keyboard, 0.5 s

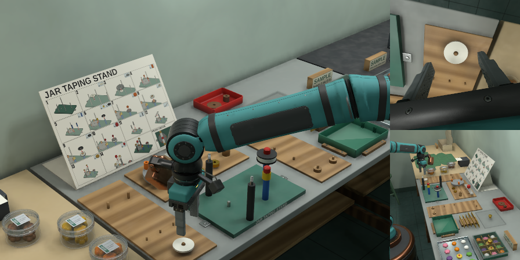R -19 910 1207, 1 100 0, -39 1 -92, 70. Base. Camera 997, 0 48 88, 100 0 0

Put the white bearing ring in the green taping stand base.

> d2 f2 w2
